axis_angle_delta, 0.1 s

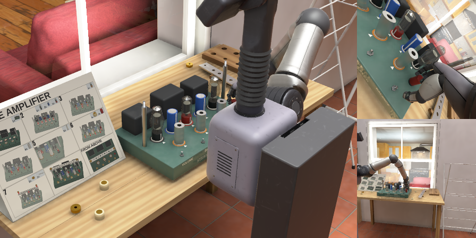R 405 -466 100, 0 0 -100, 99 17 0, 33, tips 12 10 104, 13 74 105, 5 37 62, -9 34 55. Base. Camera -537 877 1080, 57 -62 -54, -73 -68 2

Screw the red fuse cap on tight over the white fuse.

position: 0.7 -0.2 0.0; rotation: 0.16 -0.55 -0.82 0.1; gripper: 3.4; thumb: 0.0 0.0 0.0; index: -0.2 0.1 -0.1; middle: 0.0 0.0 0.0; ring: 0.0 0.0 0.0
base: 0.0 0.0 0.0
